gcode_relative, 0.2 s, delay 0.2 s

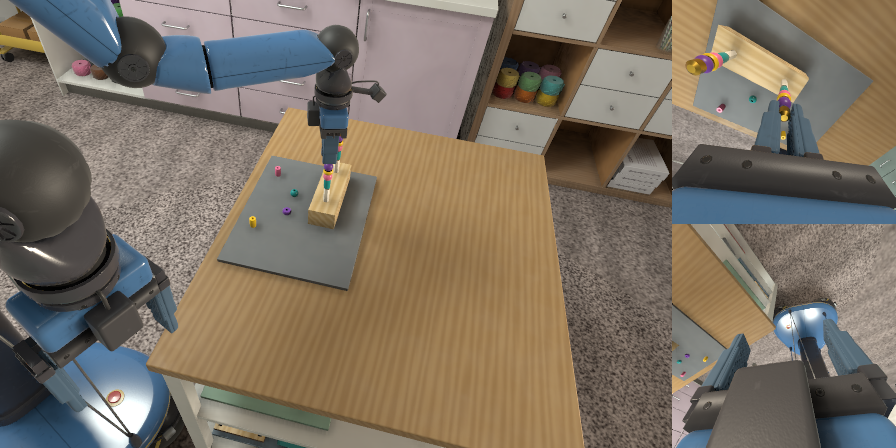R 533 106 344, 0 0 -100, 0 -100 0, 94. L 377 655 185, 0 0 -100, 69 -73 0, 14. Base. Camera 809 43 771, -37 58 -73, 80 60 7

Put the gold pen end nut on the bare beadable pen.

T2 G91 G1 X-0.1 Y0.0 Z-4.0 A-0.1 B0.0 C-6.0 S9.6
